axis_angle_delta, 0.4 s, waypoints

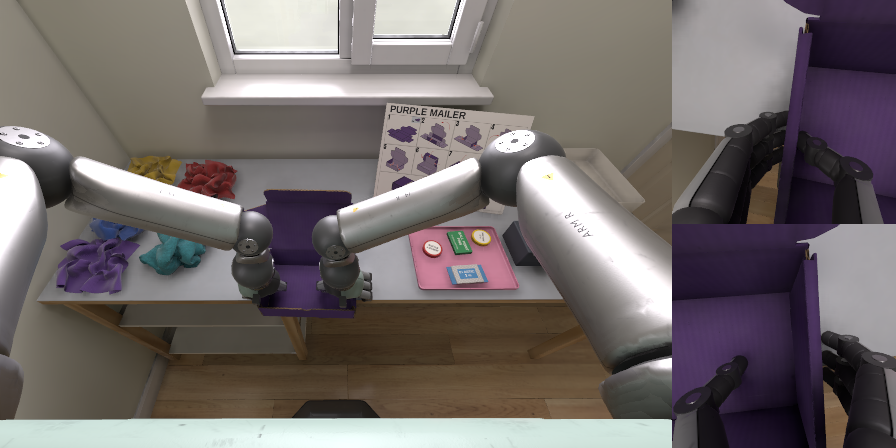R 452 -25 786, 26 -8 -96, -4 -100 7, 81, tips 0 -51 145, 23 49 147, 0 48 147, -23 49 147. L 452 189 793, 26 16 -95, 2 -99 -16, 3, tips 0 20 142, 23 0 146, 0 -1 145, -23 -1 145. Base. Head 0 52. Camera 130 1 1479, 61 0 -79, 0 -100 0

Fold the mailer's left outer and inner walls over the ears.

right position: 0.1 0.1 6.4; rotation: -0.93 0.36 0.06 1.3; gripper: 8.2; thumb: 0.0 0.0 0.0; index: 0.0 0.0 0.0; middle: 0.0 0.0 0.0; ring: 0.0 0.0 0.0
left position: 1.3 -0.5 -0.4; rotation: -0.99 0.01 -0.15 2.8; gripper: 0.0; thumb: 0.0 -2.2 -1.1; index: 0.0 1.9 -1.1; middle: 0.0 1.4 -0.8; ring: 0.0 1.5 -0.9
base: 0.0 0.0 0.0
head: -0.1 -0.1
